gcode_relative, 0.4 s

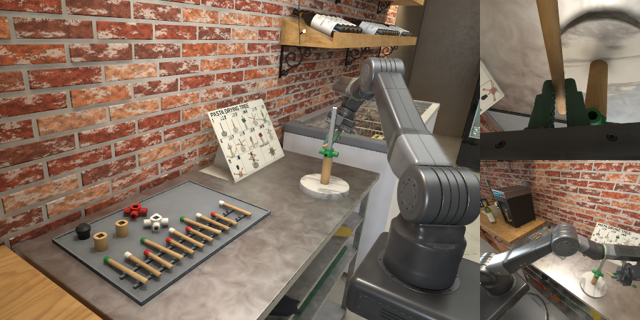R 507 -546 161, 24 39 -89, -97 1 -25, 10. Base. Camera 18 759 577, 54 -76 -35, -81 -59 5

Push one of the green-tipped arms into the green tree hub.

G91 G1 X-26.1 Y-0.5 Z-4.9 A1.9 B-4.3 C5.7 S0.0
